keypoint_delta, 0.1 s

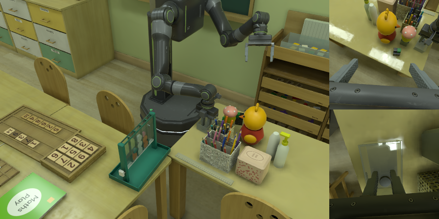R 195 1041 1229, 0 100 0, 75 0 -67, 25. L 463 738 1381, -7 81 -59, -96 10 25, 110. Camera 1580, -1 60 80, 100 2 0

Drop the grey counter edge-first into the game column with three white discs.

R500502498495499504502500498 L500500500500500500500500500
